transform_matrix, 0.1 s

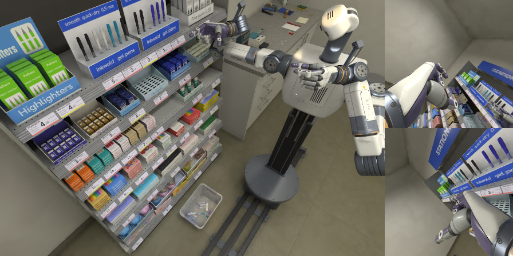R 438 -406 1535, 95 31 -8, 32 -93 18, 72, tips 15 -12 123, 16 105 124, 6 44 74, -10 40 67, -22 39 60. L 407 -50 1527, 29 -96 -3, -92 -27 -30, 43, tips 15 -4 125, 16 -80 114, 6 -44 75, -10 -40 66, -22 -39 60. Base. Camera 1113 94 1965, -49 -43 -75, -63 77 -3
right matrix: 0.022 0.325 0.946 0.438 0.196 -0.929 0.314 -0.406 0.980 0.178 -0.084 1.535; gripper: 0.072; thumb: 0.015 -0.012 0.123; index: 0.016 0.105 0.124; middle: 0.006 0.044 0.074; ring: -0.010 0.040 0.067; little: -0.022 0.039 0.060
left matrix: -0.274 -0.917 0.289 0.407 -0.118 -0.267 -0.957 -0.050 0.954 -0.296 -0.035 1.527; gripper: 0.043; thumb: 0.015 -0.004 0.125; index: 0.016 -0.080 0.114; middle: 0.006 -0.044 0.075; ring: -0.010 -0.040 0.066; little: -0.022 -0.039 0.060
base: 0.000 0.000 0.000

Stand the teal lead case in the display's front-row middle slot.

right matrix: -0.032 0.444 0.895 0.468 0.338 -0.838 0.428 -0.363 0.941 0.316 -0.123 1.499; index: 0.016 0.106 0.124; little: -0.021 0.039 0.060
left matrix: -0.248 -0.914 0.320 0.441 -0.238 -0.263 -0.935 -0.074 0.939 -0.308 -0.152 1.475; gripper: 0.032; thumb: 0.015 -0.014 0.111; index: 0.017 -0.071 0.108; middle: 0.006 -0.043 0.075
